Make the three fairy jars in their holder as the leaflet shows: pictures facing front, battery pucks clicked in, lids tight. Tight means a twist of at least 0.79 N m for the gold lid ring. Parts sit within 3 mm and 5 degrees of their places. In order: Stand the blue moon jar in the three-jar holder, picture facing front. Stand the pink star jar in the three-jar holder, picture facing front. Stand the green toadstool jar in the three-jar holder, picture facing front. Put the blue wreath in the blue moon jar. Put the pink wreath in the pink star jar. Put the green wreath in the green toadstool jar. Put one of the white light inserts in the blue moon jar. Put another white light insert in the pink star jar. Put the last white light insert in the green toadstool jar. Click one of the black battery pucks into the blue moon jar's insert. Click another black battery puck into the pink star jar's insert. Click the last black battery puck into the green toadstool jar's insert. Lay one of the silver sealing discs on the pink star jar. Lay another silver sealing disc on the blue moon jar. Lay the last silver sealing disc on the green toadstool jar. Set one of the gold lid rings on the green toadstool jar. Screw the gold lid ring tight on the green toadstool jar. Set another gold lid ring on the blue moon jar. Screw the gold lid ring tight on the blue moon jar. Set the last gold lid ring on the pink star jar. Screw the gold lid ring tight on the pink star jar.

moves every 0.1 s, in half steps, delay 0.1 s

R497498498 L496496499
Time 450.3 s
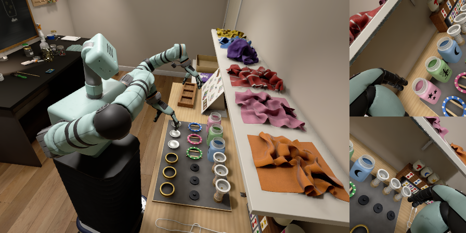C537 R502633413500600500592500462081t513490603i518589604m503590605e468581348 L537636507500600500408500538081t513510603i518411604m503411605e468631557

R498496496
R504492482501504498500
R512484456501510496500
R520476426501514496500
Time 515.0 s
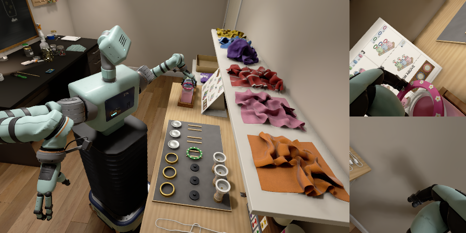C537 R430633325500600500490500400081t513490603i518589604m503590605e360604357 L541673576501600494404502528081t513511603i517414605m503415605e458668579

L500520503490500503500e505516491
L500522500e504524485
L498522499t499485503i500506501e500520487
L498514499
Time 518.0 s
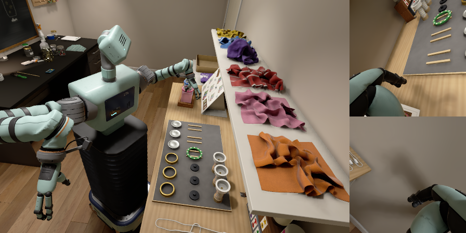C537 R430633325500600500490500400081t513490603i518589604m503590605e360604357 L545675541497600504434494575081t513517599i518407603m503403601e475665581

L513526380497532498500e570522469
L510526381497528498500e571526462
L506524383496526499500e569528455
L503526383496522499500
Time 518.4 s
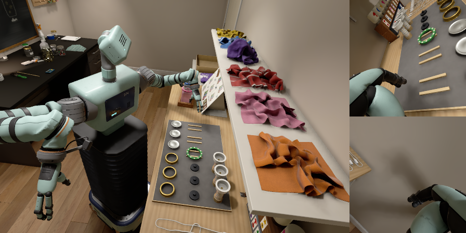C537 R430633325500600500490500400081t513490603i518589604m503590605e360604357 L549681515498600504454496589081t513517599i518407603m503403601e491670575

L500526380494518498500
L496524379494516498500e561534433
L495524381496512499500e557536425
L492524381496510499500e552536418
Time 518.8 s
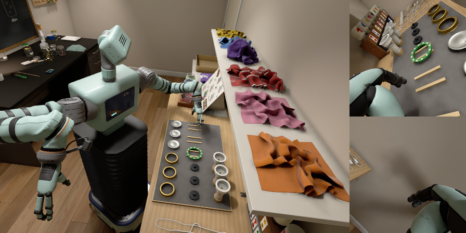C537 R430633325500600500490500400081t513490603i518589604m503590605e360604357 L549687488499600502468498595081t513517599i518407603m503403601e506675562

L487522380494508498500e542538411
L487522380494504498500i500497498e534538405
L485520384496504499500i500497498e526534403
L484520388496502499500i500497498e517530404
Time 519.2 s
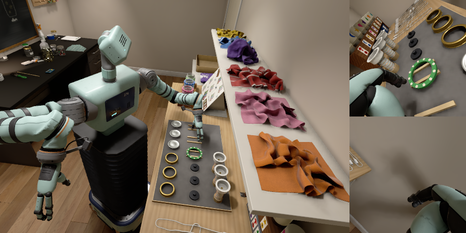C537 R430633325500600500490500400081t513490603i518589604m503590605e359604357 L547693462500600500473500596081t513517599i518407603m503403601e516683544

L486516408e508524419
L490510436497502498500
L492502465
L496498489497500500500
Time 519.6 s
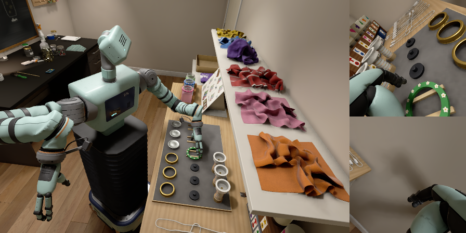C537 R430633325500600500490500400081t513490603i518589604m503590605e359604357 L545697442501600499475501597081t513517599i518407603m503403601e519687527

hold
hold
hold
Le511490509
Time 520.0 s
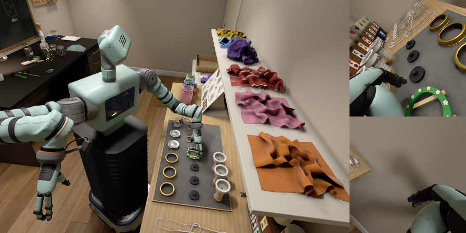C537 R430633325500600500490500400081t513490603i518589604m503590605e359604357 L545697440500600498475502597081t513517599i518407603m503403601e519687525

Le525472523
Le532460528
Le525464523
hold
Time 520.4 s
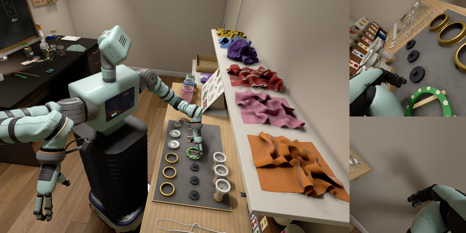C537 R430633325500600500490500400081t513490603i518589604m503590605e359604357 L545698440501600498475502597081t513517599i518407603m503403601e523682529

hold
Li500497498
Li500497498
Li500497498
L499504502
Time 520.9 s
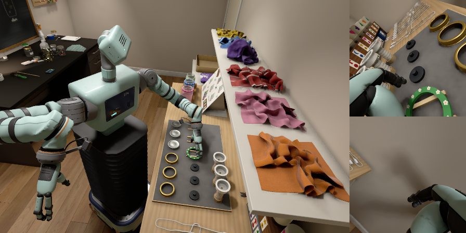C537 R430633325500600500490500400081t513490603i518589604m503590605e359604357 L545698440500600498475502597081t513517599i517407603m503403601e525680531

L498522503
L498536503
L499538504
L499528504
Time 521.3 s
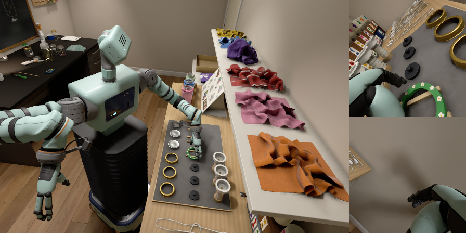C537 R430633325500600500490500400081t513490603i518589604m503590605e359604357 L544703440500600498475502597081t513517599i517407603m503403601e522682531

L499512502
hold
hold
Lt500499501i500501500m500501501
Lt500493504i500511503m500507504
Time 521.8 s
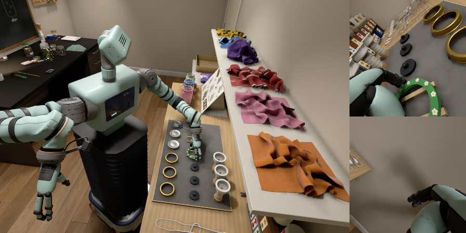C537 R430633325500600500490500400081t513490603i518589604m503590605e359604357 L544706441500600498475502597081t513517599i517407603m503403601e520684532

Lt500489505i500515502m500512504
Lt500488504i500513501m500512503
Lt500500499i500498499m500511501
Lt500501499i500495499m500511500
